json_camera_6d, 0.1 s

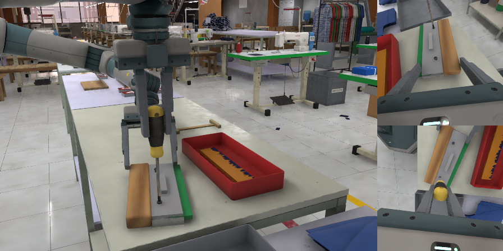R -62 6 632, 2 95 31, 94 -13 32, 31. L -96 94 851, 12 84 -52, -99 6 -13, 111. Base. Camera 389, -2 -95 -31
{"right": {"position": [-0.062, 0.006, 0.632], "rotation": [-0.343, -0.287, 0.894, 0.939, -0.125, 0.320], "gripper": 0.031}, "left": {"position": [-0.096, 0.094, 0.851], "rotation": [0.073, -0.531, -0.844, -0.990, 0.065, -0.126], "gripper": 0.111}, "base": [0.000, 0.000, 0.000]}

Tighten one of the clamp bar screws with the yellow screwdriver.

{"right": {"position": [-0.061, 0.004, 0.630], "rotation": [-0.376, -0.280, 0.883, 0.926, -0.142, 0.349], "gripper": 0.000}, "left": {"position": [-0.096, 0.094, 0.852], "rotation": [0.075, -0.530, -0.844, -0.989, 0.066, -0.129], "gripper": 0.107}, "base": [0.000, 0.000, 0.000]}
